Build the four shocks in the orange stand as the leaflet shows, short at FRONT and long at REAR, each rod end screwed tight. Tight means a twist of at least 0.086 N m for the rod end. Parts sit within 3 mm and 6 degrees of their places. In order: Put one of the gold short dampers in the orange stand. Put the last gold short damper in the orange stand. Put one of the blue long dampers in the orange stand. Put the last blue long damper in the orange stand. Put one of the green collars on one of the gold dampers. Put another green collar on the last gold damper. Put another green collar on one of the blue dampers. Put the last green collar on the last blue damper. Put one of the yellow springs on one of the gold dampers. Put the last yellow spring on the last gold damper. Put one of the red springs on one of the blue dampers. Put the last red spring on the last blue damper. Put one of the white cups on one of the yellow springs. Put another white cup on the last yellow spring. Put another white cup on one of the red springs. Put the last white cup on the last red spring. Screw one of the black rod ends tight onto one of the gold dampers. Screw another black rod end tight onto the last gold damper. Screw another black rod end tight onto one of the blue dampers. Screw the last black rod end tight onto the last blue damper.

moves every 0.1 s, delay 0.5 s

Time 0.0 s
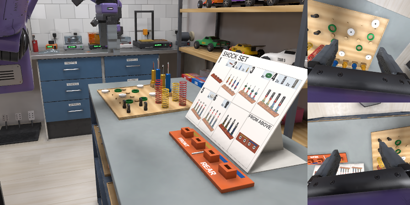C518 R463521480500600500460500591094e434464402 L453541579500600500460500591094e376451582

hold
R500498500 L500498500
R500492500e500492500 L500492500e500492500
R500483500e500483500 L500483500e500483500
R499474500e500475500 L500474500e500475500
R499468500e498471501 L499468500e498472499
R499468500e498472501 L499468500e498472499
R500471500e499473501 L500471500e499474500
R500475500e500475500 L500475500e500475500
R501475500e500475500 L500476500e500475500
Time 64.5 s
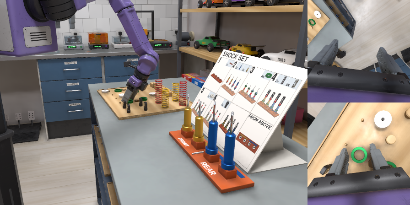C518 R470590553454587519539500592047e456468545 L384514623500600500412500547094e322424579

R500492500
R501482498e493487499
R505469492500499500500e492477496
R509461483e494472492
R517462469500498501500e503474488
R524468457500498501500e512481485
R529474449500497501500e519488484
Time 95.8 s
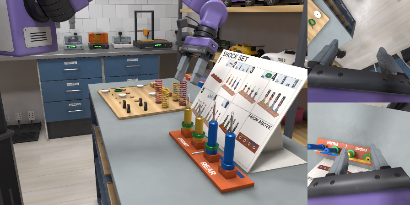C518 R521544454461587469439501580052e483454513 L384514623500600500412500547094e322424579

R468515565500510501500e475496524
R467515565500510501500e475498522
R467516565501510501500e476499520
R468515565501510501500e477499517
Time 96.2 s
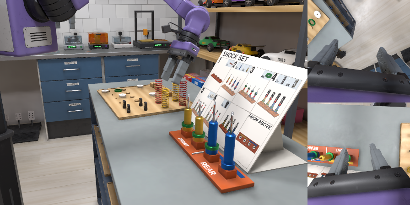C518 R511549476457587475450501586052e474452523 L384514623500600500412500547094e322425579

R468515565501510501500e478499516
R468515565500510501500e479500515
R468515565500511501500e480502514
R468516565501511501500e481503513
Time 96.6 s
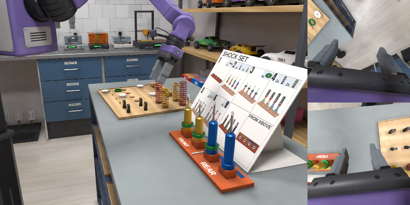C518 R500554498455587479460501592052e465451531 L384514623500600500412500547094e322425579

R468516565501511501500
R468515565501510501500
R468515565500510500500
R468515565501510500500e484509512
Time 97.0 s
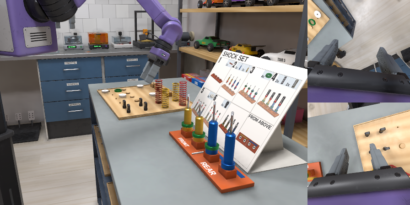C518 R489559520453587485471501596052e458451536 L384514623500600500412500547094e322425579

R467516565501510500500e484512513
R467516565501510501500e486514513
R467516565500510501500e492513510
R468515565500511501500e497514508
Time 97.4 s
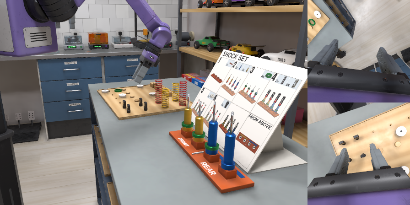C518 R479564542451587491483501599052e452452540 L384514623500600500412500547094e322425579

R468515565501511501500e497515507
R468516565501511500500e500517507
R468517564501510500500
R470519560501509500500
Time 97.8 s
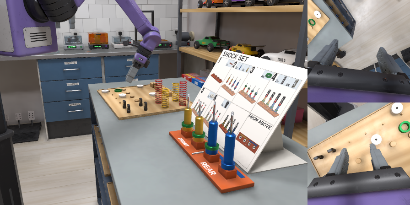C518 R468569564450587497494501600052e447457545 L384514623500600500412500547094e322425579

R477522545501507501500e504526506
R485524528501505501500
R493519512
hold
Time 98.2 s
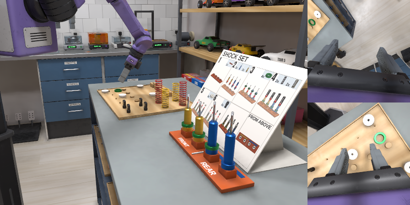C518 R458574586450587503507501600052e446462547 L384514623500600500412500547094e322425579

hold
hold
hold
R499500501
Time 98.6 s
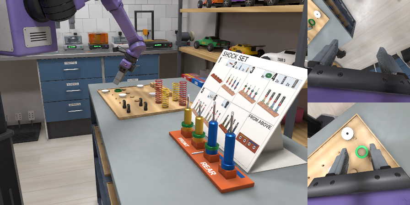C518 R452582598450586506513501599052e447471549 L384514623500600500412500547094e322425579

hold
R500503500
R499507500
R499512501
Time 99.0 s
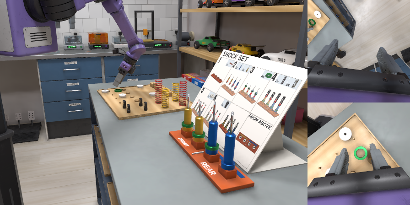C518 R452583598450586507513500599052e448472549 L384514623500600500412500547094e322425579

R499516501
R500517500
R500514500
R500510499
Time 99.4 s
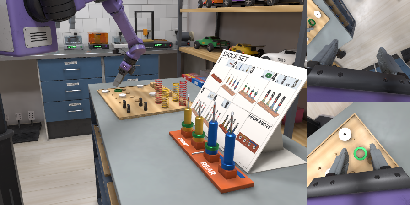C518 R452584598450586507513500599052e448472550 L384514623500600500412500547094e322425579

R500505500
hold
hold
hold
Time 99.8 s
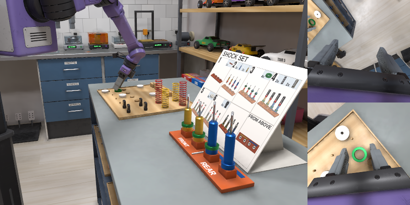C518 R451589599450586507513500599052e449477550 L384514623500600500412500547094e322425579

R500500500500500499460
R500500500500500500460
R500500500500500500462
hold
hold
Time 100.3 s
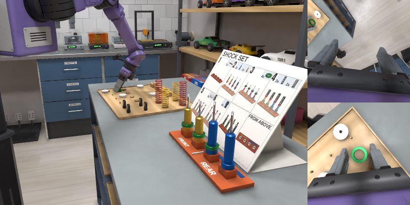C518 R451590599450586507513500599052e449478550 L384514623500600500412500547094e322425579

hold
R500491500
R500480500
R500463500
